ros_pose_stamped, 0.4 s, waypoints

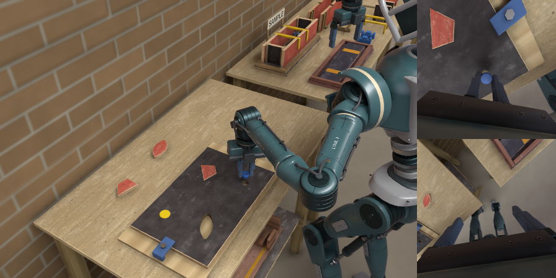R 408 -83 1142, 0 0 -100, 0 -100 0, 110. L 181 486 923, 1 0 -100, -35 -94 0, 24. Base. Camera -597 1002 1790, 70 -35 -62, -47 -88 -3
right_pose: {position: {x: 0.4083, y: -0.0832, z: 1.1425}, orientation: {x: -1.000, y: 0.000, z: 0.000, w: 0.000}}
right_gripper: {position: 0.1100}
left_pose: {position: {x: 0.1809, y: 0.4858, z: 0.9228}, orientation: {x: 0.984, y: -0.179, z: 0.004, w: 0.001}}
left_gripper: {position: 0.0237}
base: {forward: 0.0000, left: 0.0000, turn_left: 0.000}

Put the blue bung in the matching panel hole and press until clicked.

right_pose: {position: {x: 0.4085, y: -0.0832, z: 1.1425}, orientation: {x: -1.000, y: 0.000, z: 0.000, w: 0.001}}
left_pose: {position: {x: 0.1744, y: 0.4891, z: 0.9051}, orientation: {x: 0.984, y: -0.177, z: 0.004, w: 0.000}}
left_gripper: {position: 0.0000}
base: {forward: 0.0003, left: 0.0001, turn_left: 0.000}
